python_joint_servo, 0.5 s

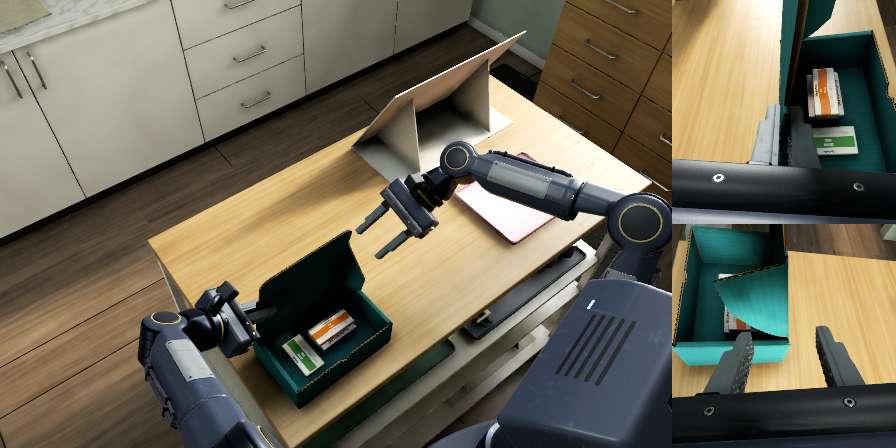R joints 37 31 54 87 8 62 -96, 501 -97 1040, 8 80 -59, 97 8 24, 52. L joints -5 16 -16 97 44 68 -121, 478 142 1028, 20 -80 -56, -97 -9 -21, 6. Torso joints 428. Base. Camera -51 311 1928, 54 -32 -77, -52 -86 0
right.servo_j([0.650, 0.540, 0.947, 1.526, 0.142, 1.082, -1.670])
right.gripper.move(0.052)
left.servo_j([-0.092, 0.274, -0.286, 1.700, 0.774, 1.187, -2.119])
left.gripper.move(0.006)
torso.move(0.428)
base.move(0.000, 0.000, 0.000)

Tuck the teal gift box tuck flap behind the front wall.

right.servo_j([0.269, 0.433, 0.798, 1.278, -0.176, 1.189, -1.336])
left.servo_j([-0.090, 0.277, -0.285, 1.699, 0.774, 1.190, -2.126])
left.gripper.move(0.000)
